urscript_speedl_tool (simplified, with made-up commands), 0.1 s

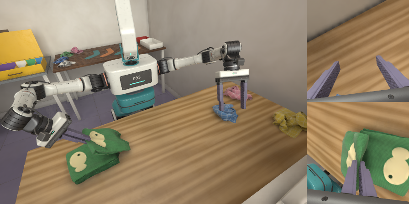R -328 505 438, 46 82 34, -66 57 -49, 7. L 335 440 539, 4 88 -47, -100 0 -7, 91. Base. Camera 1450, -3 59 81, 100 6 0

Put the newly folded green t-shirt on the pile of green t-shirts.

right: speedl(in_tool([-0.004, 0.099, 0.006, 0.21, -0.01, 0.01]), a=5)
right: rq_move(242)
left: speedl(in_tool([0.000, 0.000, 0.000, 0.00, 0.00, 0.00]), a=5)
left: rq_move(75)
set_base([0.000, 0.000, 0.00])
